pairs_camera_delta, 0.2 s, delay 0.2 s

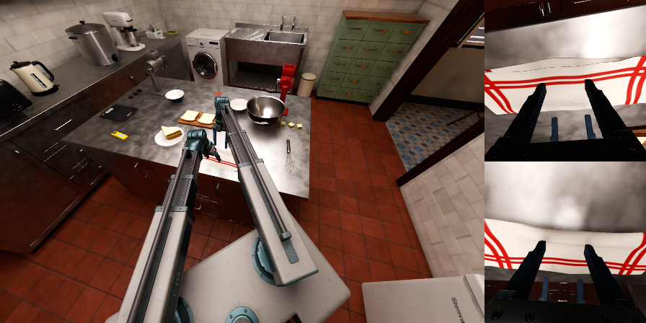R -128 -96 950, -10 84 54, 94 25 -21, 60. L -158 -18 886, 11 34 93, -95 -25 20, 60. Camera 727, 0 -63 -78

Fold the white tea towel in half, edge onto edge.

R: position x=-2 y=+0 z=-1 rotation rx=-0.1 ry=-1.4 rz=-0.2 | L: position x=+0 y=+0 z=+0 rotation rx=-0.1 ry=-0.6 rz=-0.6
